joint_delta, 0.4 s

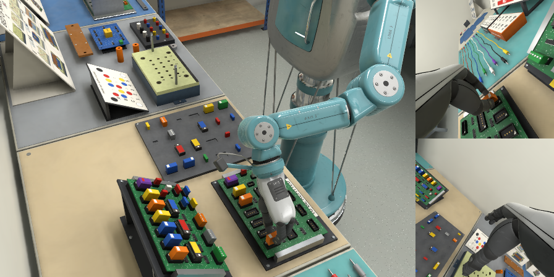R joints 123 2 -87 89 -101 92 -94, 467 69 393, 0 0 -100, 100 0 0, 96, tips 15 -12 123, 21 106 124, 4 106 125. L joints 49 43 -38 65 16 -95 98, 519 541 50, -1 5 -100, 4 -100 -5, 1, tips 16 -36 123, 16 -59 124, 7 -45 63. Torso joints 331. Base. Camera 868 944 780, -32 -67 -67, -91 42 1

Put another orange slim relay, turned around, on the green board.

L484511503523505513497499t501489496i502510497m500500500 B500500500
